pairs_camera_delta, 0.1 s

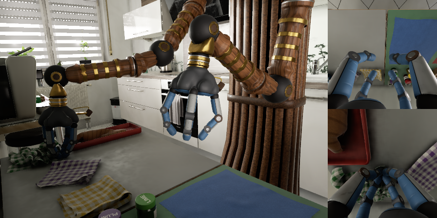R -383 164 830, -2 99 16, -15 15 -98, 5, tips 0 -12 179, 13 0 179, 0 13 179, -13 0 179. L 66 64 626, -15 99 6, 98 16 -13, 60, tips 0 40 179, 40 0 179, 0 -40 179, -40 0 179. Base. Camera 1100, -5 -97 -22

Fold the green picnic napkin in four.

R: position x=+0 y=+3 z=+1 grip=-2 thumb thumb_x=+0 thumb_y=+1 thumb_z=+0 index index_x=-1 index_y=+0 index_z=+0 middle middle_x=+0 middle_y=-1 middle_z=+0 ring ring_x=+1 ring_y=+0 ring_z=+0 | L: position x=+0 y=+0 z=+0 grip=+1 thumb thumb_x=+0 thumb_y=+0 thumb_z=+0 index index_x=+0 index_y=+0 index_z=+0 middle middle_x=+0 middle_y=+0 middle_z=+0 ring ring_x=+0 ring_y=+0 ring_z=+0 | base forward=+0 left=+0 turn_left=+0.0
